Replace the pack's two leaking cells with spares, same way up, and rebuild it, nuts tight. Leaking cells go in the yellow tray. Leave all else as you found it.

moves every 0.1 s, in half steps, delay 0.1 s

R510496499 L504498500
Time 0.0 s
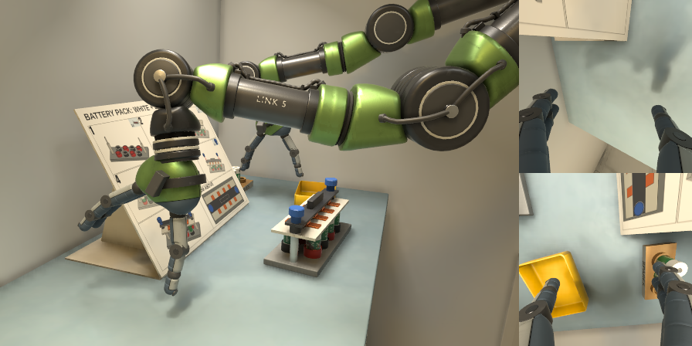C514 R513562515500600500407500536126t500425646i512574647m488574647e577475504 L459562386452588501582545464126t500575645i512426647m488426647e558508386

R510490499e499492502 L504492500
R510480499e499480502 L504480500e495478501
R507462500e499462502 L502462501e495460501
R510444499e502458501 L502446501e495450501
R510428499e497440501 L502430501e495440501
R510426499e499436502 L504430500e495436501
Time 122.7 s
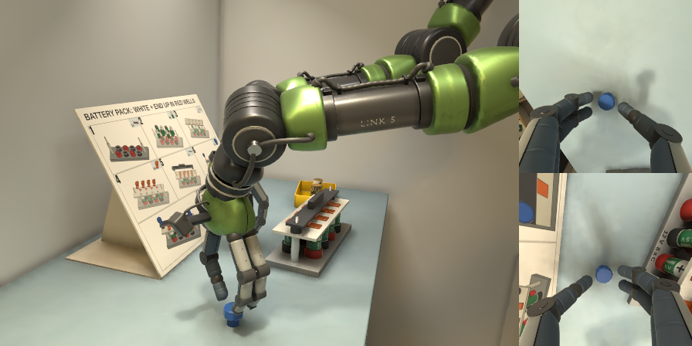C514 R496574441517598500598483498032t500475645i512523647m488523647e584490461 L495574379511598486438517576030t500524646i512476647m488476647e582489368

R502520504t500504500i500494500m500495500 L503520502t500494500i500505500m500505500
R503510502t500504500i500494500m500495500 Lt500494500i500505500m500505500
Rt500504500i500494500m500495500 Lt500494500i500505500m500505500
Rt500504500i500494500m500495500 Lt500499500i500501500m500501500
Rt500499500i500494500m500499500 Lt500496498i500503499m500503499
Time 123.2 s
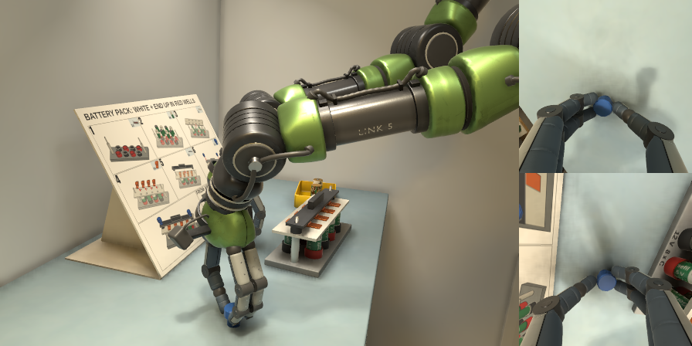C514 R496577442517599500598483498020t500479645i512516647m488518647e583489461 L495577379511599486438517576020t500518646i512481647m488481647e581488368

Rt500502499i500498499m500498499 Lt500492497i500506498m500506498
Rt500507498i500496498m500495498 Lt500489495i500508497m500508497
Rt500510497i500495497m500494498 Lt500490496
Rt500507498i500496498m500495499 Lt500490496i500509497
Rt500507498i500495498m500494498
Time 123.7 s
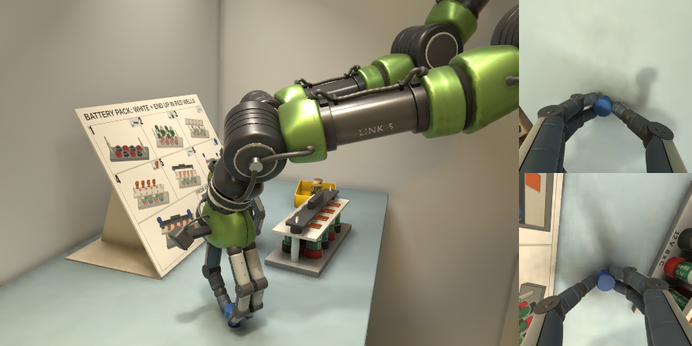C514 R496578442517599500598483498018t500480645i512514647m488516647e583489461 L495577379511599486438517576017t500516645i512482647m488482646e581488368

hold
hold
R502490501i500494498 L503490499
R502482501t500507498 L502480501
R502468501 L502466501
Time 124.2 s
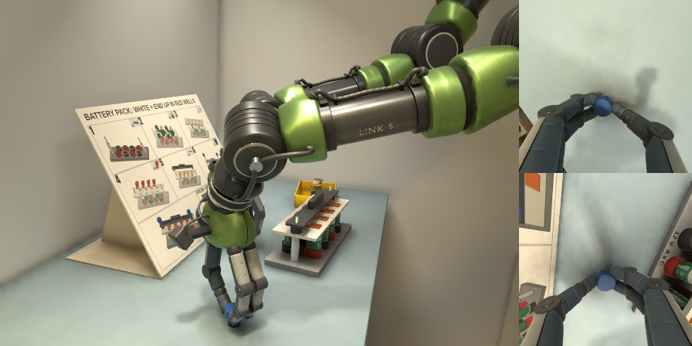C514 R496577442517599500598483498018t500480645i512514647m488516647e583489461 L495577379511599486438517576017t500516645i512482647m488482646e582488368

R504454498t500508497 L502452501500494500500
R503426483500494500500m500493498 L497428498499472497500
R502398466501488498500 L490404494499442497500
R499378451500480500500 L482384491499416497500
R499374443500476500500t500509497i500493497m500492497 L480378490500404500500
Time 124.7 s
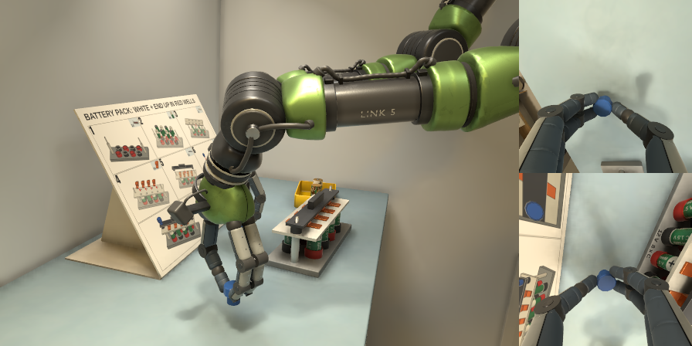C514 R496564439517599501599483501017t500481645i512514647m488516647e586491461 L494564378514598488425518564017t500516645i512482647m488482646e585491368

R501394452500480500500 L484394493499420502500
R500420465 L490418494499444502500
R501454482i500493498 L495450497499470502500
hold
L502490501500496500500
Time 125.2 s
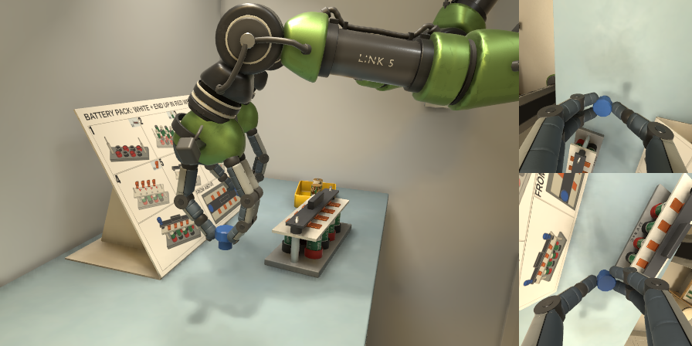C514 R495547431517599502598483511017t500481645i512514646m488516646e586490458 L491547377517598495405517526017t500516645i512482647m488482646e585491369

R503496499
hold
R503498499500498500500
hold
L502498501
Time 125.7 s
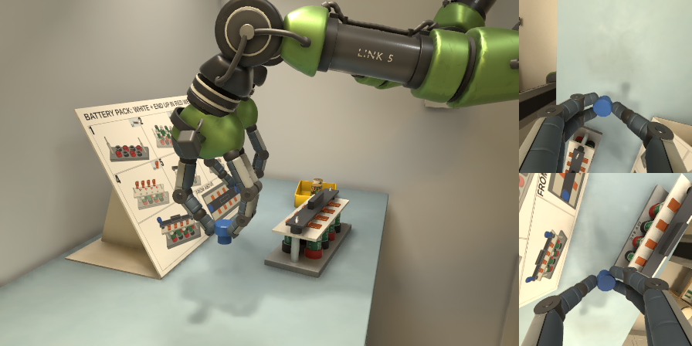C514 R495547431517599502598483512017t500481645i512514647m488516646e586490458 L491547377517598496405517525017t500516645i512482647m488482646e585491369

hold
B497501496
B488504484
B476508467
B465513450
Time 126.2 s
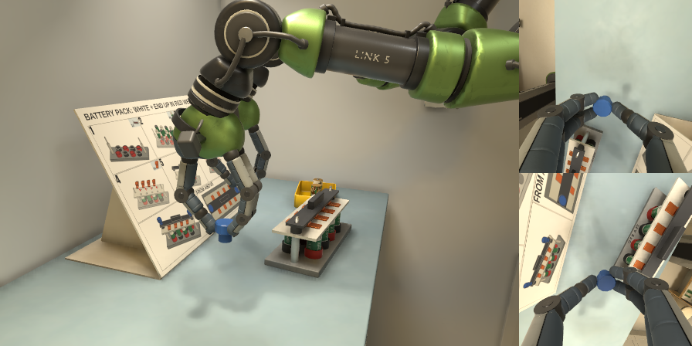C514 R499548437518598502598482508017t500481645i512514647m488516646e592490460 L492547383517598495406518529017t500516645i512482647m488482646e587491371

B457516439
B452518433
R505496499 B452518432
B455517436
B462515445
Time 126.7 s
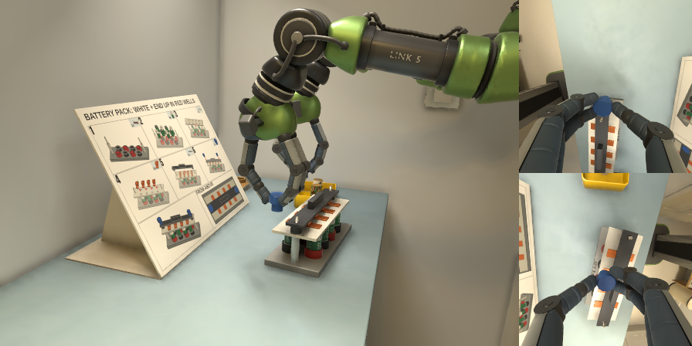C514 R533546462517599498597483485017t500481645i512514647m488516646e626490464 L514546412515599491415517550017t500516645i512482647m488482646e601491378

B472511459
B485506477
Lt500491497m500508497
hold
hold
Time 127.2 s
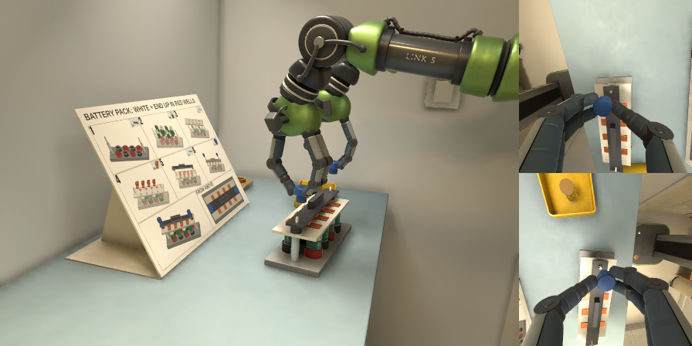C514 R542547469517599496596483477017t500481645i512514647m488516646e637490464 L519547420514598490420517557017t500516645i512482646m488482646e605490380

hold
hold
hold
hold
hold
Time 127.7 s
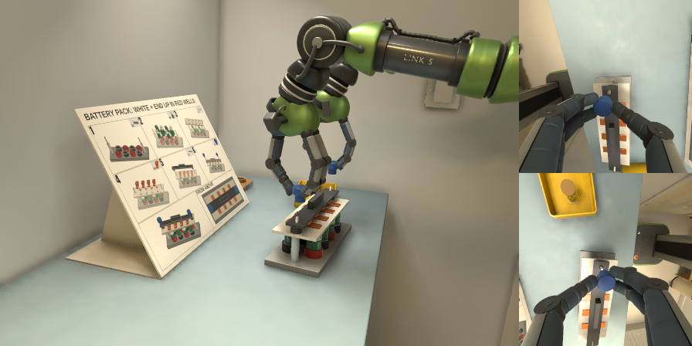C514 R543546469517599496596483478017t500481645i512514647m488516646e637490464 L520546420514598490419517557017t500516645i512482646m488482646e605491380

hold
hold
hold
hold
L505496499
